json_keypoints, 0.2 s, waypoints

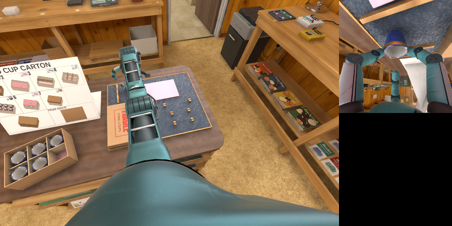R 735 95 71, 16 51 -85, -71 66 26, 60, tips 0 -35 153, 31 18 154, -38 22 152. Base. Camera 99 -16 658, 54 -12 -83, -23 -97 0
{"arm": {"points": [716.4, 34.0, 172.9, 763.6, 68.4, 60.6, 706.9, 121.1, 81.6], "thumb": [0.0, -34.9, 152.9], "index": [31.2, 18.0, 154.0], "middle": [-38.3, 22.1, 152.3]}, "base": [0.0, 0.0, 0.000]}

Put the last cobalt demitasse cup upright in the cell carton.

{"arm": {"points": [714.7, 35.4, 186.8, 756.7, 74.6, 76.4, 710.4, 117.7, 93.6], "thumb": [0.0, -28.3, 151.2], "index": [24.6, 14.2, 152.5], "middle": [-38.0, 22.0, 153.1]}}
